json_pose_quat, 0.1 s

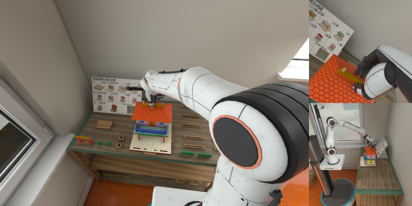R 601 240 1047, 2 0 -100, 100 -1 2, 22, tips 21 44 176, 33 88 178, 9 88 178, -14 57 89, -31 55 82. Base. Camera 23 166 1615, 71 8 -70, 11 -99 0
{"arm": {"position": [0.601, 0.240, 1.047], "rotation": [0.007, 0.711, 0.703, 0.008], "gripper": 0.022, "thumb": [0.021, 0.044, 0.176], "index": [0.033, 0.088, 0.178], "middle": [0.009, 0.088, 0.178], "ring": [-0.014, 0.057, 0.089], "little": [-0.031, 0.055, 0.082]}, "base": [0.000, 0.000, 0.000]}

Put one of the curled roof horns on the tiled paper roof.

{"arm": {"position": [0.601, 0.240, 1.066], "thumb": [0.022, 0.045, 0.176], "index": [0.033, 0.089, 0.178], "ring": [-0.014, 0.057, 0.092], "little": [-0.030, 0.056, 0.085]}}
